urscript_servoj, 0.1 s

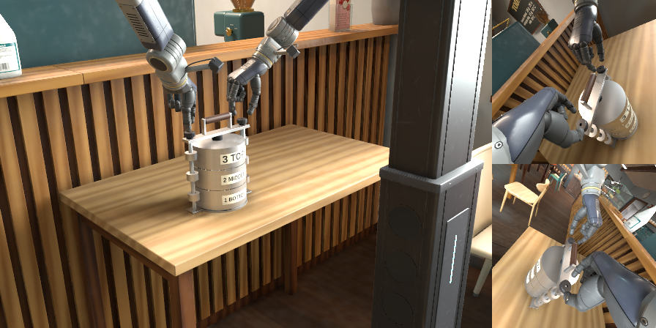R joints 33 90 -137 80 -1 22 77, 483 -91 240, 4 11 -99, 23 97 12, 19, tips 15 23 124, 15 71 126, 6 43 74, -10 40 66, -22 40 59. L joints 31 91 -139 94 -13 -12 113, 486 81 241, 8 -9 -99, -69 71 -12, 19, tips 14 -23 124, 15 -71 126, 6 -43 74, -10 -40 66, -22 -39 60. Torso joints 799. Base. Camera -528 814 579, 70 -63 -34, -68 -74 -2
servoj([0.5690, 1.5672, -2.3932, 1.4033, -0.0255, 0.3829, 1.3379]) # right
rq_move(204) # right
set_thumb([0.015, 0.023, 0.124]) # right
set_index([0.015, 0.071, 0.126]) # right
set_middle([0.006, 0.043, 0.074]) # right
set_ring([-0.010, 0.040, 0.066]) # right
set_little([-0.022, 0.040, 0.059]) # right
servoj([0.5427, 1.5910, -2.4315, 1.6392, -0.2193, -0.2102, 1.9740]) # left
rq_move(203) # left
set_thumb([0.014, -0.023, 0.124]) # left
set_index([0.015, -0.071, 0.126]) # left
set_middle([0.006, -0.043, 0.074]) # left
set_ring([-0.010, -0.040, 0.066]) # left
set_little([-0.022, -0.039, 0.060]) # left
set_torso([0.799])
set_base([0.000, 0.000, 0.0000])

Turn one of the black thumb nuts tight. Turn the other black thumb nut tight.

servoj([0.4893, 1.4852, -2.2903, 1.1337, -0.2856, 0.8400, 1.2695]) # right
set_thumb([0.015, 0.022, 0.124]) # right
set_index([0.015, 0.070, 0.126]) # right
set_ring([-0.010, 0.040, 0.065]) # right
set_little([-0.021, 0.040, 0.059]) # right
servoj([0.4948, 1.5214, -2.3748, 1.7443, 0.1403, -0.6827, 1.9156]) # left
rq_move(205) # left
set_thumb([0.015, -0.023, 0.125]) # left
set_index([0.015, -0.070, 0.126]) # left
set_little([-0.021, -0.039, 0.059]) # left
set_base([0.000, 0.000, 0.0002])
